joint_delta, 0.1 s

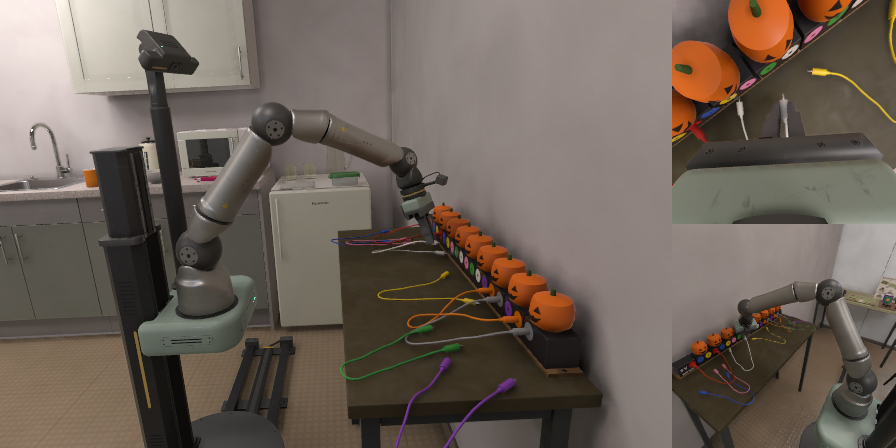R joints 12 31 29 87 -35 54 60, 656 42 77, 30 -17 -94, -50 -86 0, 9. Torso joints 363. Base. Camera 403 -1018 418, 0 97 -26, 100 -1 -5

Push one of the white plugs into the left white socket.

R592504564517513460321491 B500500500
